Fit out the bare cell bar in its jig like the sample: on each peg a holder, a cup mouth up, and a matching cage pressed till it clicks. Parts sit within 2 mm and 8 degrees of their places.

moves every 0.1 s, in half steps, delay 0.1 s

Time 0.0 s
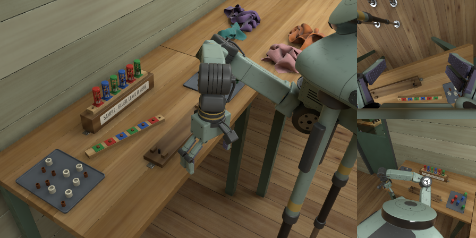C540 R519671414500600500419500441120e531640499

hold
R503500516
R510498542
R517496571
R521496596
R525496607
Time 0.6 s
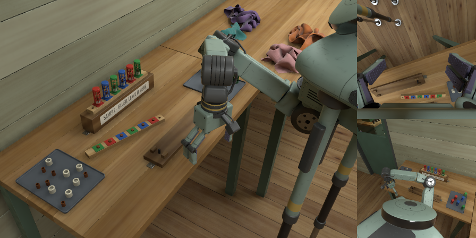C540 R522670428499600500419499441120e534641512

R525496609
R528494610
R531494613e563512596
R532496610e577502592
R535496611e591498590
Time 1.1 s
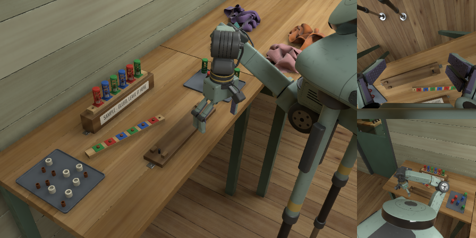C540 R529669456499600499419499441120e549645537

R536496613e603498587
R538494612e615496580
R538494608e623494567
R541494609e638490558
R542496608e635498546
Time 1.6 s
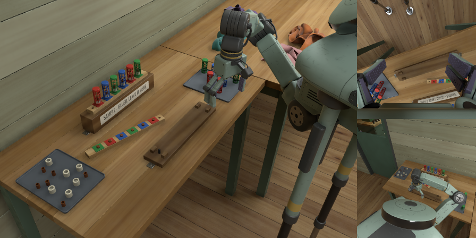C540 R539668485499600499419499441120e580645557

R544496607e638498534
R544496607e646494522
R546494606e649488505
R547494604e637494493
R550496607e628502486
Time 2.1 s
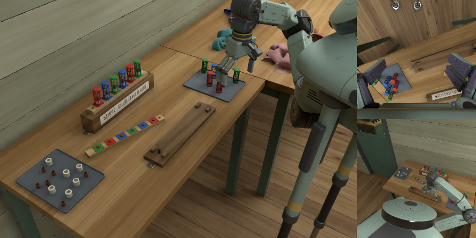C540 R551667513500600499419499441120e616644562

R552496606e623500475
R551496602e616488461
R552494601e602490458
R552494600e586494461
R545496585e562498467
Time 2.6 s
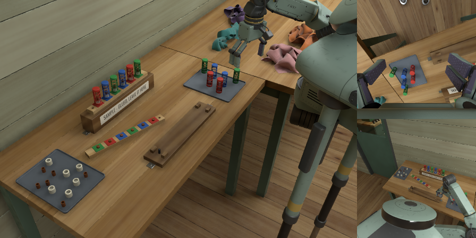C540 R564665539500600499419499441120e645644553

R535498568e547490468
R521498541e529488476
R507498516
hold
hold
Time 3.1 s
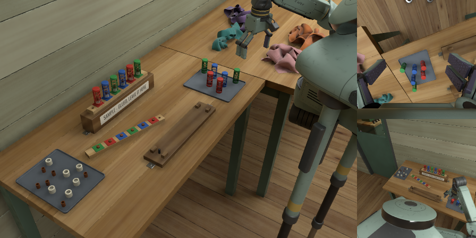C540 R570665549500600500419500441120e651643549

hold
B501502502
B502507507
B505513513
B507520520
B509527527
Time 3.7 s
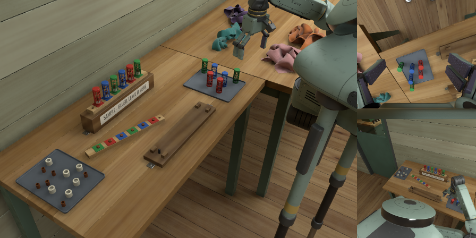C540 R563665546500600500421500439120e642643548

B511532532
B512536536
B513540540
B513542542
B514542542
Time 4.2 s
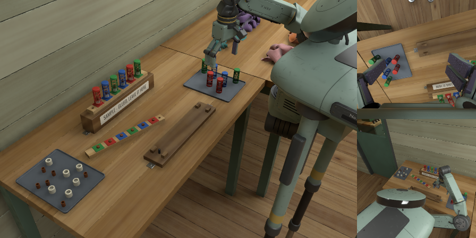C540 R531665529500600500429500430120e608642540

B514542542
B514541541
B512539539
B511534535
B510529530
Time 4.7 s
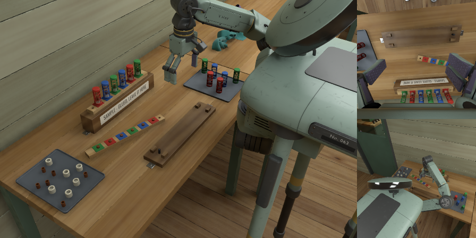C540 R497665503500600500440500420120e572642526

B508524524
B506519519
B504511512
R502500502 B502505505
hold
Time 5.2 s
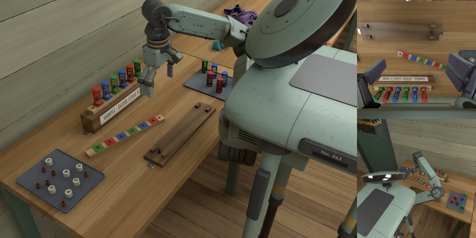C540 R482665489500600500446500416120e558642519

hold
hold
hold
E498500
E482501
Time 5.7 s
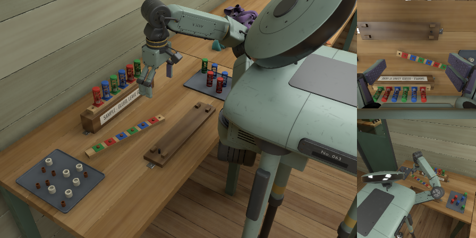C540 R483665490500600500446500416120e559643519

E452503
E417505
E388507
E373508
E377508
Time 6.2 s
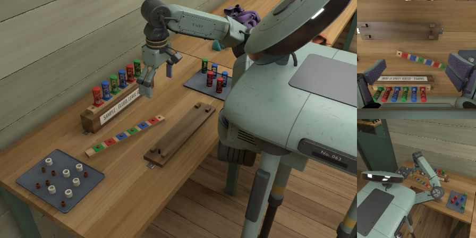C540 R483665490500600500446500416120e559643519

E398507
E433505
hold
hold
hold
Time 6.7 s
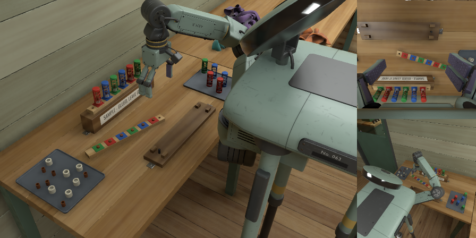C540 R483665490500600500446500416120e559643519

hold
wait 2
R482514502500500500460
R463530505500504500460
R448544507500524500460
R444548509500548500460
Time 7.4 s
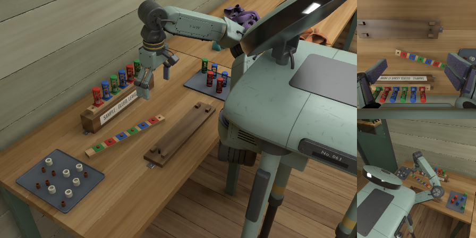C540 R478669490500600500444500417110e555643520

R449544508500564500460
R455540508501572501460e481486494
R459538506500576503466e479496500
R462536506500574503500e474512508
R465536506501574501500e472514510
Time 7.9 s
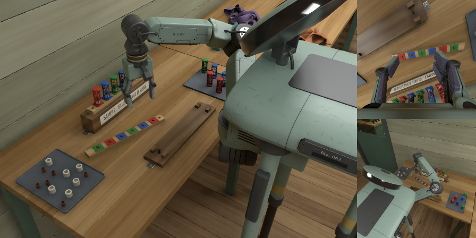C540 R465680492500600500407500464065e548641520

R466538505500574500500e472518510
R469538504499574501500e474518508
R469540504500574503500e479512505
R472542504501574501500e476520508
R473546503500574500500e478518507
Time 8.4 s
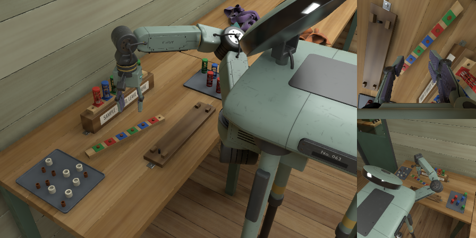C540 R457690494500600500404500529054e541645522

R476556503500574500500e479528511
R482560502501570501500e482534514
R492558500501548501500
R497548500500524500500
R500530500499510501500
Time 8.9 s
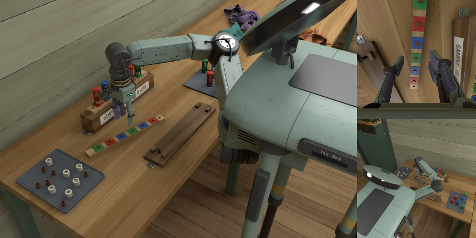C540 R452705494500600500434500575054e537651524

hold
hold
hold
R500510500
R500524500
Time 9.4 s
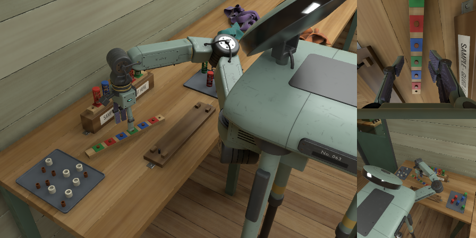C540 R452707494500600500436500577054e537652525

R500538500
R500548500
R500548500
R501542501501500499467
R500522500
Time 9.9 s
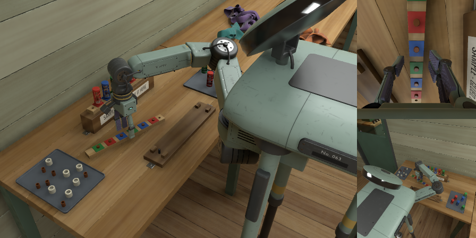C540 R452718494500600500436500577054e537657526

R500508500
hold
hold
hold
hold
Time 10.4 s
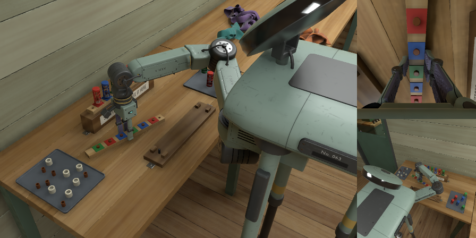C540 R452720494500600500436500577032e537658526

hold
R500496500
R500474500
R503448500
R516430501
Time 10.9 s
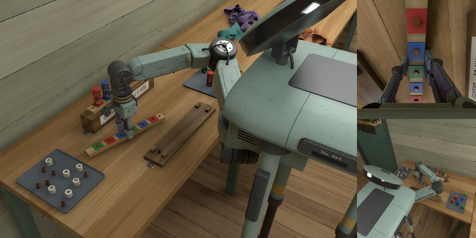C540 R453715494500600500436500577031e537655526

R534428504
R556448507
R573474509500504500500
R568492508500522500500
R556498507499544499500
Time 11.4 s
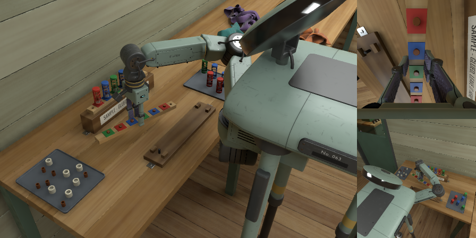C540 R467704496499600501441499580031e553651524

R544500505499560499500
R538500505499566499500e538508497
R533500505500568500500e534512498
R531502504500570500500e533496490
R530500503501568499500e531494490
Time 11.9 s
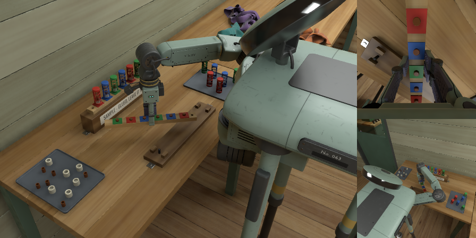C540 R477704497500600500496500600031e564649521

R530498503500568500500e527508494
R526500504499568499500
R526500504499568499500e529500491
R527500503500568500500e527508494
R529500504500570500500e532500488
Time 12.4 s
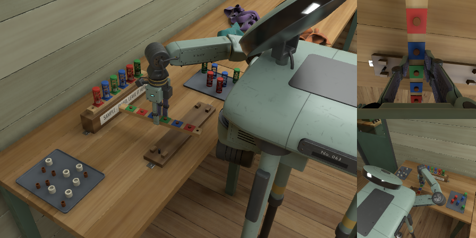C540 R484704498500600500555500583031e572650519

R527498503500568500500e532486483
R527498503500568500500e528504490
R526500504500568500500e528506490
R527502506499570499500e532490480
R527500503499568499500e529494483
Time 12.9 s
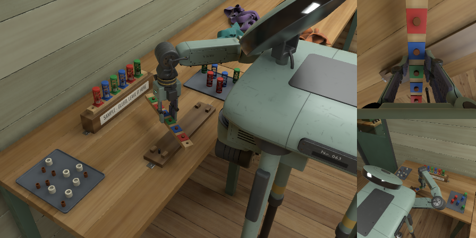C540 R491704499500600500594500535031e580649515

R528498501500568500500e529508489
R531500504501568499500e532498483
R531502504501568499500e538488475
R534504504500568500500e536506481
R534508504500568500500e537512482
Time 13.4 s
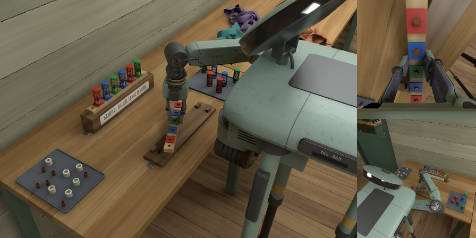C540 R499704500500600500596500473031e589649511

R529518504499554499500
R521526503499538499500
R510520501500520500500
hold
hold
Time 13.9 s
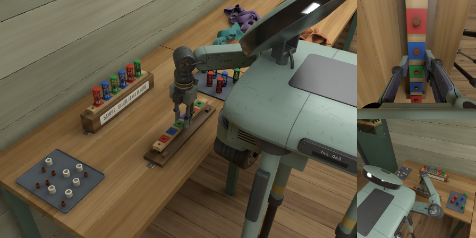C540 R504709501500600500584500446031e594650507

R500498500
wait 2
R500502500
R500506500
R500510500
R500512500
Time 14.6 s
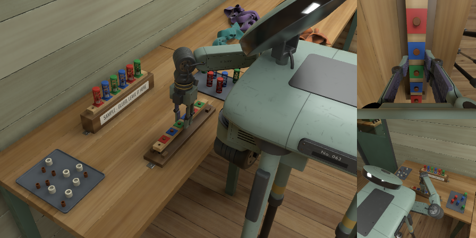C540 R504710501500600500584500446031e594650508

R499512501
R500510500
R500510500
R500512500
R500512500
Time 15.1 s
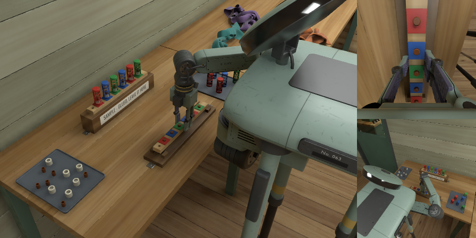C540 R504713501500600499584500446031e594651508

R500512500
R500512500
R500510500
R500508500
hold
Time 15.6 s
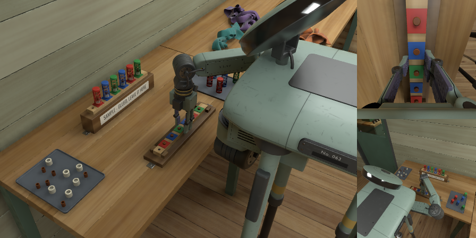C540 R504715501501600500584500446032e594652509

hold
R500502500499500501511
hold
hold
hold
hold
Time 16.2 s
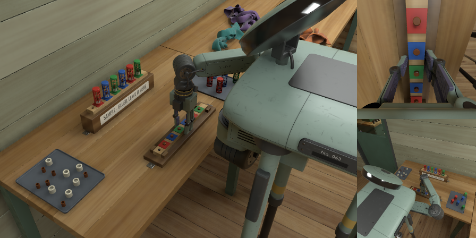C540 R504716501500600500584500446043e594652508

hold
R500496500
R500476500
R499456499500500500486
R490454493500498500500
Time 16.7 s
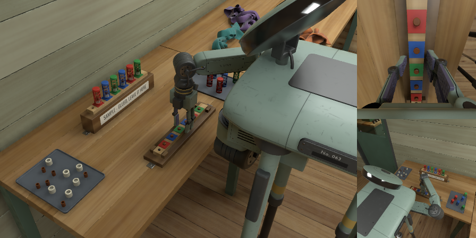C540 R504711501500600500584500446042e594651508

R477462487500492500500
R448472472500482500500e436502542
R423480457500474500500e401514562
R408490450500468500500e381500557
R402494444500464500500e372486543
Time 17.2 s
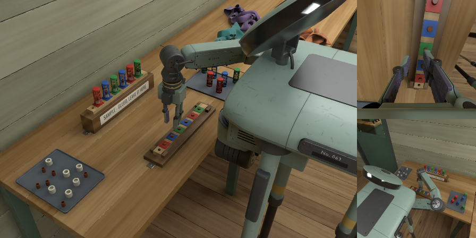C540 R489704492500600500592500462029e575649517

R407496445500462500500e369506541
R407498448500460500500e366526538
R411502452499462501500e378520522
R412502451499460501500e386506507
R417500452501460501500e392500497
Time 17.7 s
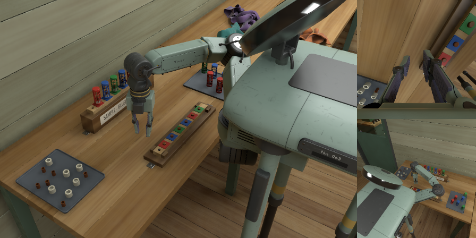C540 R465704479501600500600499496029e542651524

R417502452501462501500
R414504452499462501500
R414502452499462501500
R414504452500462503500
R408506450500462503500
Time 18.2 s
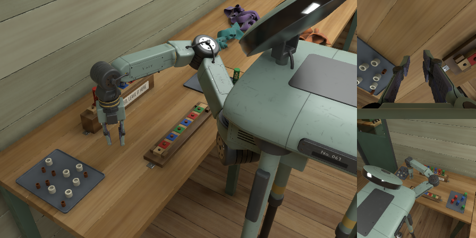C540 R442704466501600500595499531029e514652519

R410508451500464503500
R414510452500468503500
R421516456499474501500
R427520461499478501500e431524462
R451528474500486503500
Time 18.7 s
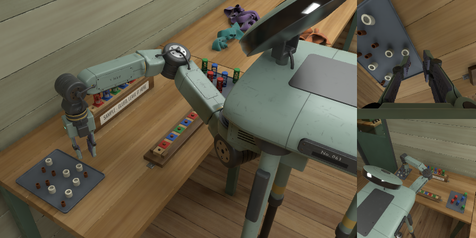C540 R421708454501600500583499555029e491656508

R477530490
R493522499
hold
hold
R501498501500500500500
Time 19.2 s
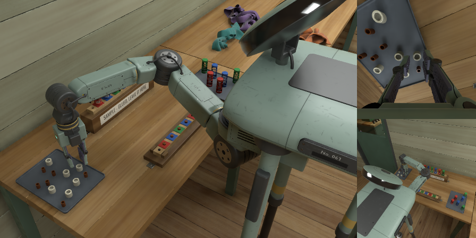C540 R418712452500600500582500557029e489658507

R501500501
R500508500
R500520500
R501528501
R501528501500500500484
R500518500
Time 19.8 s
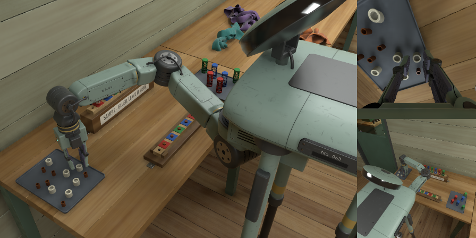C540 R418716452500600500582500557029e489660508

hold
hold
R500500500
hold
R500498500
R500478500
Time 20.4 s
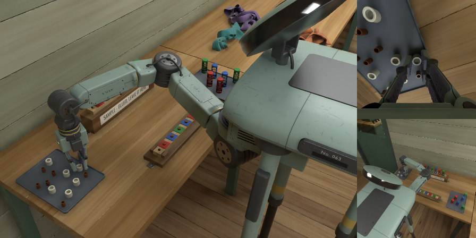C540 R418718452500600500582500557018e489660508

R503458503500498500500
R519452506500490500500
R537460512500478500500
R565464521500456500500
R587472529499436499500
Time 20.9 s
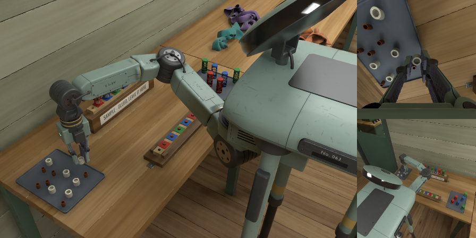C540 R423708454500600500575500566018e495656511

R597478533499424499500e572520549
R595484532500420497500
R587488529501422499500e571508535
R576490526501426499500e571492526
R556494518500446497500e552496517
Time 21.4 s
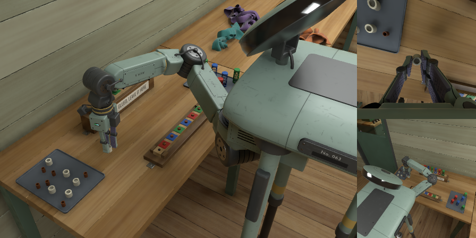C540 R447703462499600500517500598018e515658522

R540496512500462497500e533502511
R539498514500462497500e539492508
R549494517500452500500e553490510
R569494522500436500500e570502515
R584494527499426499500e590500514
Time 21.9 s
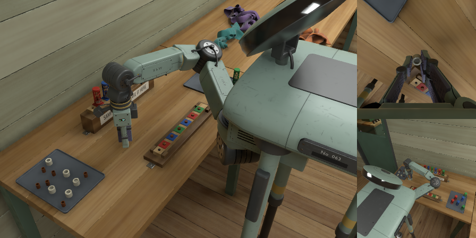C540 R459702466499600500475500597018e528658525

R591496531500422497500e605494509
R592498532501426499500e611496503
R588504528501436499500e606506499
R579512526500448497500e599512495
R552522517500468497500e572500489
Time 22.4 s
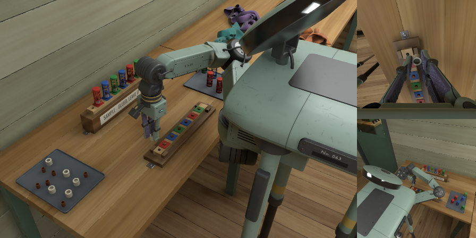C540 R482702473499600501422499563018e556659526

R526528510499486499500e542502492
R509520502
hold
R500502500
hold
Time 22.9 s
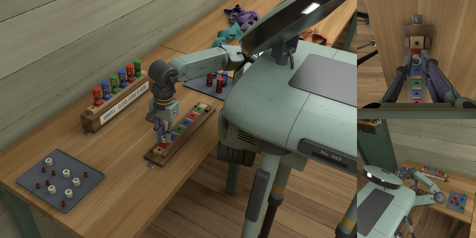C540 R488706475500600500416500554018e562660525

hold
R500504500
R499508499
R499512499
R500512500
R500510500
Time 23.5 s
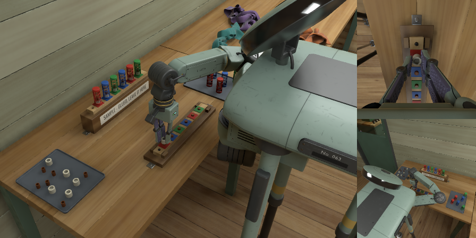C540 R488708475500600500416500554018e562661526

R500510500
hold
hold
hold
R500500500500498500513
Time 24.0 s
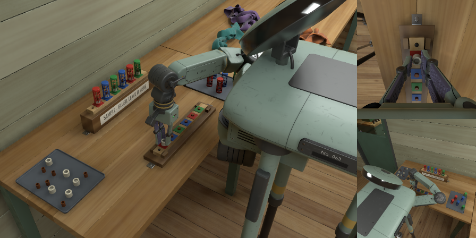C540 R488710475500600500416500554018e562661526

hold
hold
hold
hold
hold
